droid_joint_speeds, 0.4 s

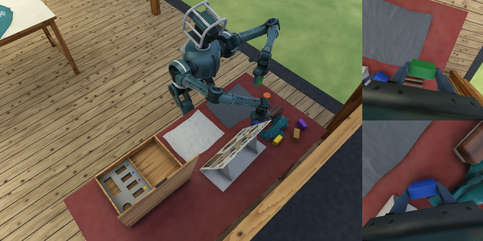R joints 99 -2 -113 51 112 -77 82, 565 13 37, 1 1 -100, 54 84 1, 66. L joints 128 51 -112 118 -65 87 -118, 376 201 174, 0 0 -100, 0 100 0, 63. Torso joints 288. Base. Camera 1018 -952 1485, -45 34 -82, 64 77 -3

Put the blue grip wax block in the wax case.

[0.03, 0.00, -0.01, 0.02, 0.03, -0.01, 0.01, 0.46, 0.00, 0.00, 0.00, 0.00, 0.00, 0.00, 0.00, 0.46, 0.001, 0.000, 0.000, 0.000]
